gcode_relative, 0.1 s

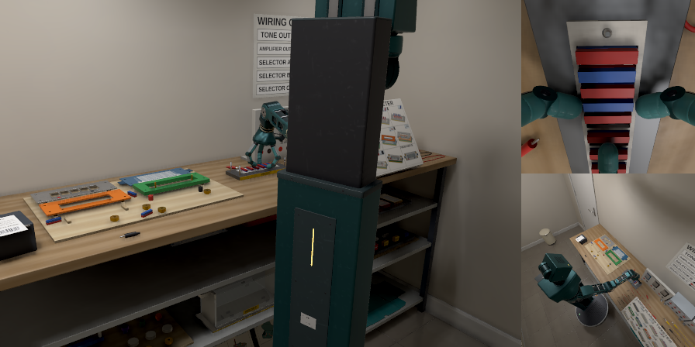R 297 539 24, -15 4 -99, -70 -71 8, 50, tips 0 -33 139, 30 17 139, -28 16 138. Base. Camera -1008 -485 503, 75 59 -29, 62 -78 2

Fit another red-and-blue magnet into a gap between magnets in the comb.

G91 G1 X0.1 Y0.1 Z4.2 A0.0 B0.0 C0.0 S50.2
